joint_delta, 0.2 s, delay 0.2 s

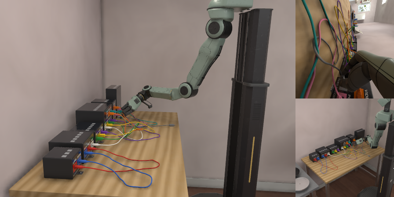R joints 44 21 67 62 -82 -147, 633 -243 51, 76 -5 -65, 14 99 9, 6, tips 19 37 149, 22 71 151, 8 54 75, -13 51 67. Torso joints 709. Base. Camera 535 1437 525, -4 -98 -20, -100 4 1

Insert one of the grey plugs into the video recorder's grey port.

R490510489495519498494t502511498i501490497m500500500r500500501 B500500500
